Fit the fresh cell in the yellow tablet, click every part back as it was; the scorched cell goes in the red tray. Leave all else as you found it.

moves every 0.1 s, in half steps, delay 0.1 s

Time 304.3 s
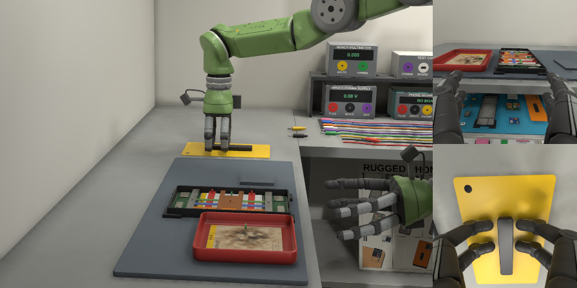C513 R500595622500600500508500600030t518477631i518523630m482523630r482477630e561510580 L550588502402517507508500600126t518574647i518426647m482426646r482574647e598540431

R502502498t500503500i500498500m500497500r500503500
Rt500505500i500495500m500495500r500505500
hold
Rt500503500i500495500m500495500r500505500
Rt500502500i500495500m500501500r500505500
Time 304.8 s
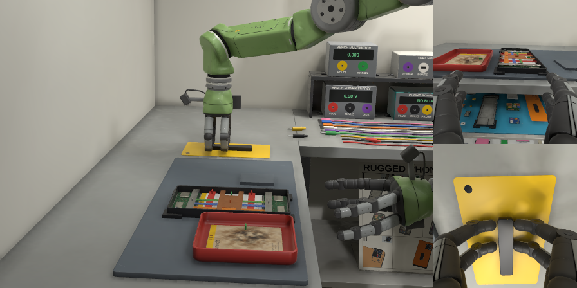C513 R500595622500600500508500600022t518481630i518520630m482519630r482481630e561510580 L550588502402516507508500600126t518574647i518426647m482426646r482574647e598540431

R504502498t500502500i500501500m500501500r500505500
Rt500500499i500496498m500496498r500503498
Rt500505496i500488494m500487494r500510494
R502498498t500509494i500481489m500480489r500517490
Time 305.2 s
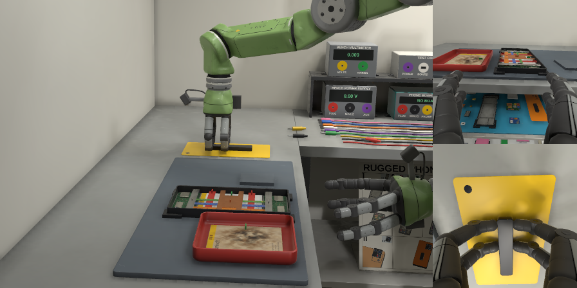C513 R500595622500600500508500600019t518483630i518518630m482518630r482484630e561510580 L550588501402516507508500600126t518574647i518426647m482426646r482574647e598540431

R502494498t500511494i500481489m500480489r500518489
R502486498m500481490
R502480498i500482490
R502464492
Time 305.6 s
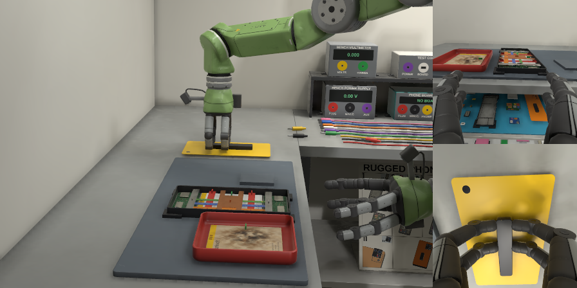C513 R500594622500600500508500600017t519483629i518516629m482516629r482484629e561510580 L550588502402517507508500600126t518574647i518426647m482426646r482574647e598540431

R500452478r500519489
R501460440
R502476402
R503490378
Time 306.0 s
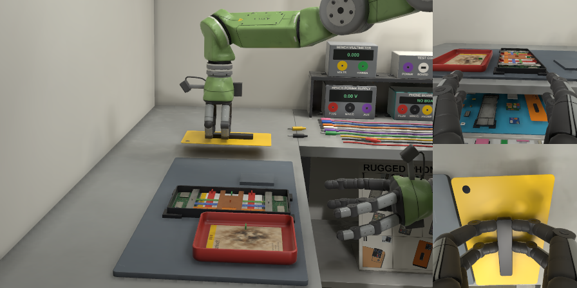C513 R501587614500600500508500600017t519483629i518516629m482516630r482484630e565511575 L550588502402516507508500600126t518574647i518426647m482426646r482574647e598540431

R501494374
R501500372
R501500374
R503500374
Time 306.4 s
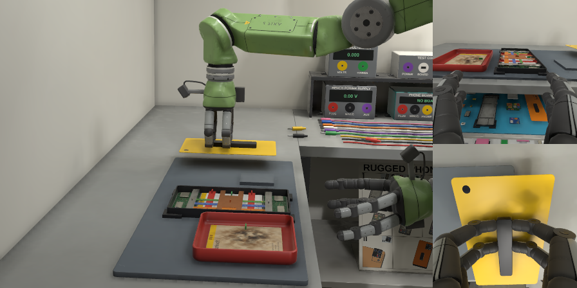C513 R501586588500600501508499600017t519483629i518516629m482516630r482484630e572516562 L550588501402516507508500600126t518574647i518426647m482426646r482574647e598540431

R503500374
R503500374
R501498376
R501500380
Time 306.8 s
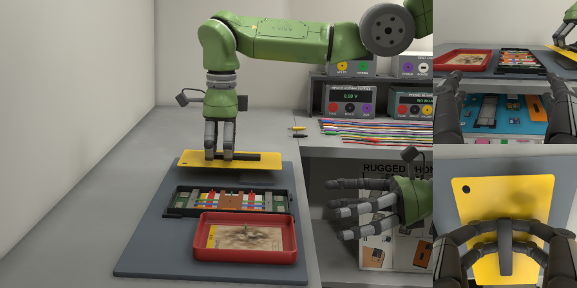C513 R501586562500600501508499600017t519483629i518516629m482516630r482484630e577518552 L550588501402516507508500600126t518574647i518426647m482426646r482574647e598540431

R500500386
R502500402
R502500422
R501502448
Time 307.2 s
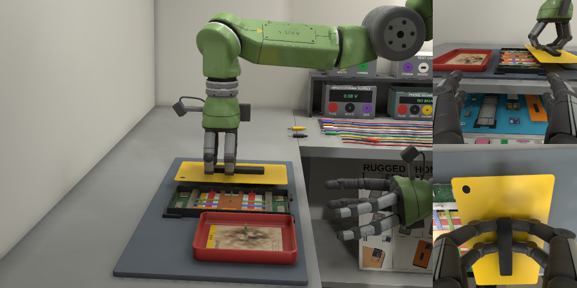C513 R501586539500600501508499600017t519483629i518516629m482516630r482484630e578519545 L550588501402517507508500600126t518574647i518426647m482426646r482574647e598540431

R501504466
R502502484
hold
R502498500498500500500
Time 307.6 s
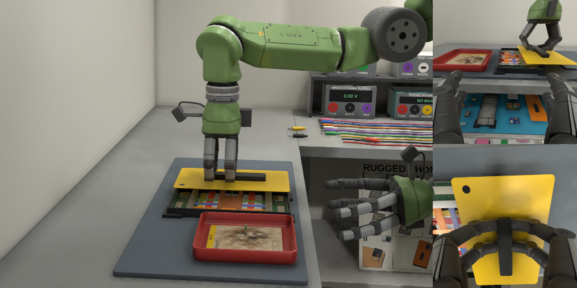C513 R501587533500600500508500600017t519483629i518516629m482516630r482484630e578520543 L550588501402517507508500600126t518574647i518426647m482426646r482574647e598540431

hold
R502500498
R500500486
R499502472
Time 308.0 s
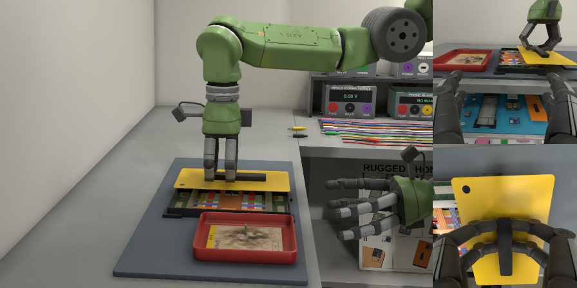C513 R502587533500600500508500600017t519483629i518516629m482516630r482484630e578520543 L550588501402517507508500600126t518574647i518426647m482426646r482574647e598540431

R497502456
R497502446
R497500442
R497500448
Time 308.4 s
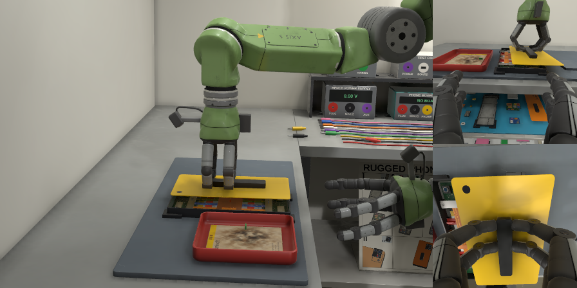C513 R501588523500600500508500600017t519483629i518516629m482516630r482484630e576520540 L550588501402517507508500600126t518574647i518426647m482426646r482574647e598540431

R499502460
R501502474
R500502486
R502504496
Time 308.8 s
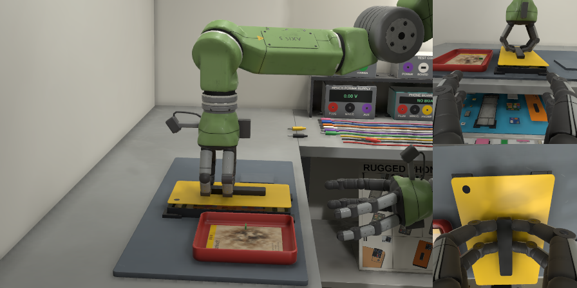C513 R500588515500600500508500600017t519483629i518516629m482516630r482484630e574520537 L550588501402517507508500600126t518574647i518426647m482426646r482574647e598540431

R502504500498500500500
R502502500
R500502500
R502502500
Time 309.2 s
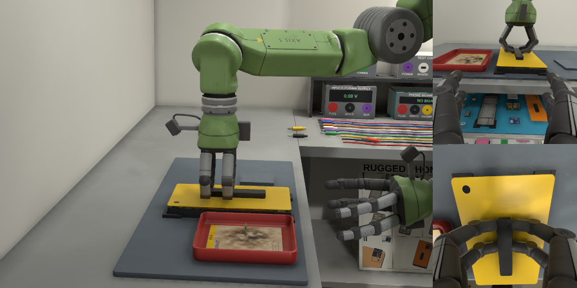C513 R500589515500600499508501600017t519483629i518516629m482516630r482484630e574520537 L550588501402517507508500600126t518574647i518426647m482426646r482574647e598540431

hold
R502500500
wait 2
R502498500
R500496502500502500500
R500498502
R502500500
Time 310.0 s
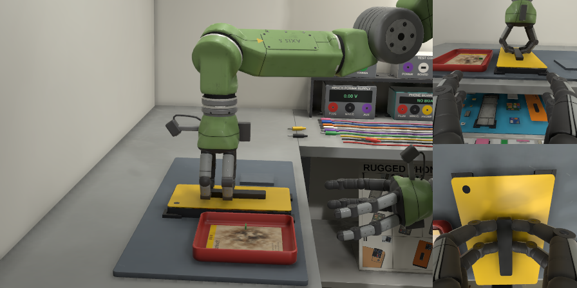C513 R500589515501600499509501600017t519483629i518516629m482516630r482484630e574520537 L550588501402517507508500600126t518574647i518426647m482426646r482574647e598540431

R502504500
R502506500
R502512502
R504518502
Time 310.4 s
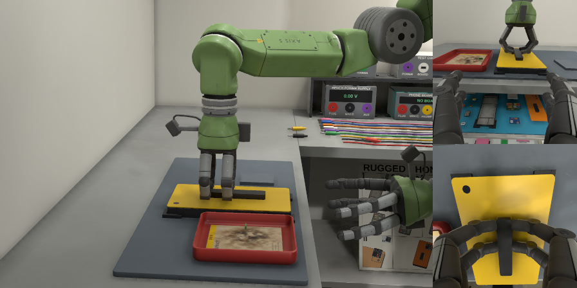C513 R500590515500600499509501600017t519483629i518516629m482516629r482484630e574520537 L550588501402516507508500600126t518574647i518426647m482426646r482574647e598540431

R504524502
R504530502
R504532502
R506534504
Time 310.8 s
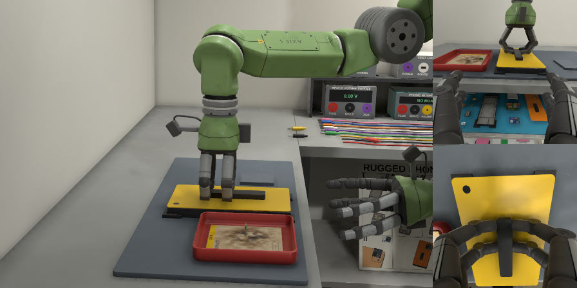C513 R500590515499600499509501600017t519483629i518516629m482517628r482483629e573520537 L550588501402516507508500600126t518574647i518426647m482426646r482574647e598540432

hold
R504530502
R504516502
R502500502
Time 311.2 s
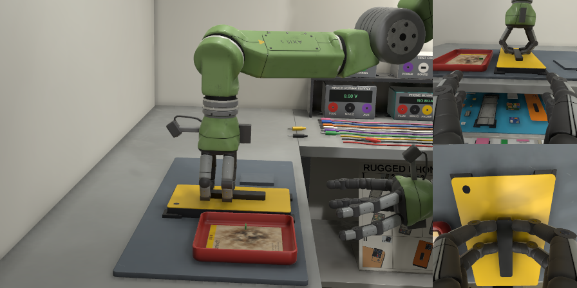C513 R500590515499600499509501600017t519483629i518516629m482517628r482483629e573520537 L550588501402516507508500600126t518574647i518426647m482426646r482574647e598540432

R502498502
R502498500
hold
hold
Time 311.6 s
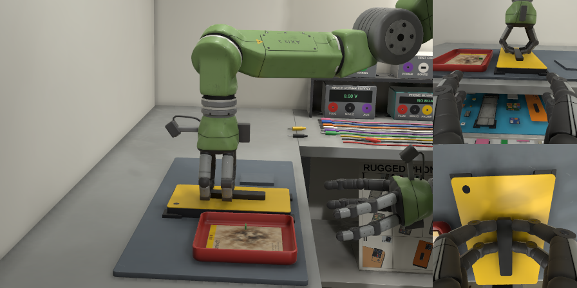C513 R500590515500600499509501600017t519483629i518516629m482516629r482484629e574520537 L549588501402517507508500600126t518574647i518426647m482426646r482574647e598540431

hold
hold
R502500502
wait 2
Rt500505497i500490495m500490495r500510495
R504498502t500500499i500499500m500499500r500501500
Rt500499500i500501500m500501500r500499500
R502494502t500499500i500502500m500502500r500499500
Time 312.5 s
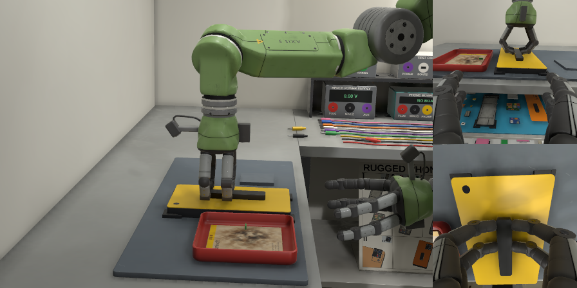C513 R500590515500600499509501600018t519482629i518516629m482516630r482483630e574520537 L550588501402517507508500600126t518574647i518426647m482426646r482574647e598540431

R502472502t500498500i500502500m500502500r500499500e502486502 Le500500498
R504448510t500498500i500503500m500503500r500498500e506480504
R509434540t500492500i500508500m500508500r500492500e514478516 Le500498502
R514434574t500490501i500511500m500511500r500490500
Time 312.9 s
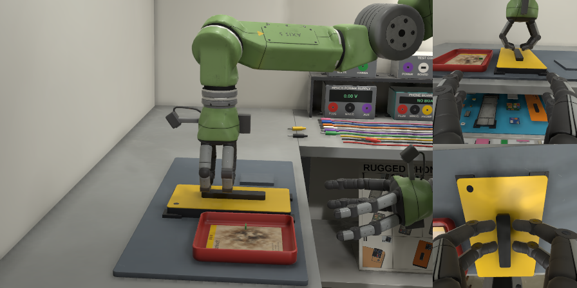C513 R500584516500600499509501600023t519480630i518519630m482519630r482481630e575518537 L550588501402517507508500600126t518574647i518426647m482426646r482574647e598540431

R518444600
R520458608i500505500
R518470600i500502501m500502501r500498500
R514474584
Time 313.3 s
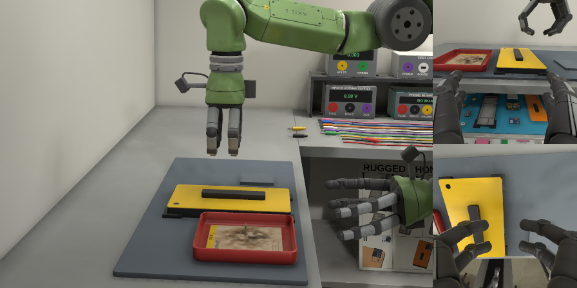C513 R503573535500600499509501600043t519470631i518529630m482529630r482471630e580515544 L550588501402516507508500600126t518574647i518426647m482426646r482574647e598540432

R511482560
R509488538
R506494518
hold
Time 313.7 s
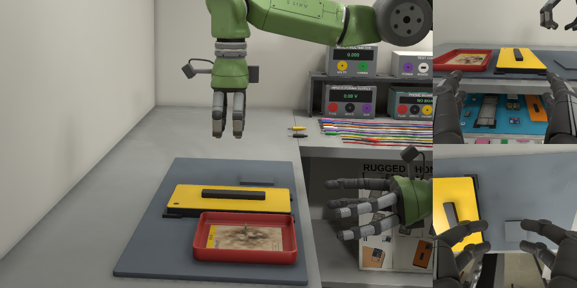C513 R505569548500600499509501600044t519470631i518530631m482530631r482470630e582513547 L550588501402517507508500600126t518574647i518426647m482426646r482574647e598540432

R502500500
hold
hold
hold
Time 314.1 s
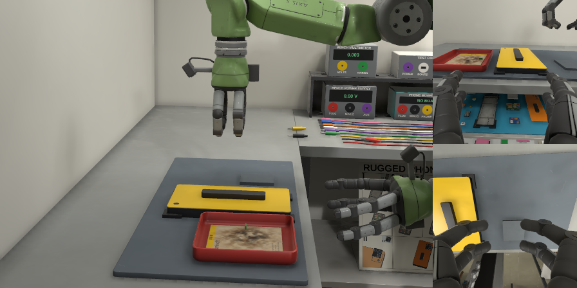C513 R505569549501600499509501600044t519470631i518530631m482530631r482470630e582513548 L550588501402517507508500600126t518574647i518426647m482426646r482574647e598540432

hold
hold
hold
hold
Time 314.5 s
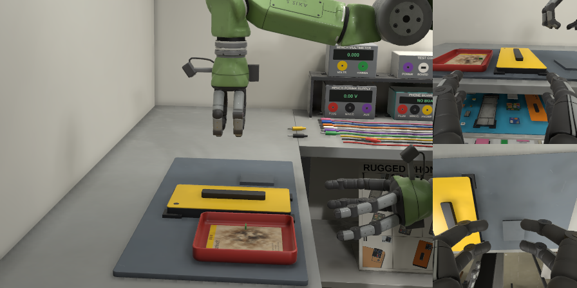C513 R505569549501600499509501600044t519470631i518530631m482530631r482470630e582513548 L550588501402517507508500600126t518574647i518426647m482426646r482574647e598540432

done
